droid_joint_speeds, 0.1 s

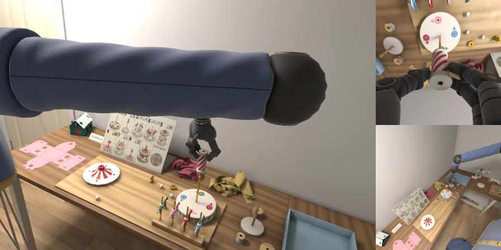R joints 97 54 -110 112 -65 -15 51, 766 -326 1071, 29 2 -96, -8 100 0, 27, tips 0 -25 176, 15 25 178, -15 25 178. Torso joints 896. Base. Camera 16 -803 1645, 71 54 -45, 64 -76 10

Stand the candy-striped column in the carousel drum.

[-0.02, -0.01, 0.00, -0.01, 0.02, -0.02, -0.01, 0.92, 0.000, 0.000, 0.000, 0.000, 0.000, 0.000, 0.000, 0.000, 0.000, 0.000, 0.000, 0.000, 0.00]
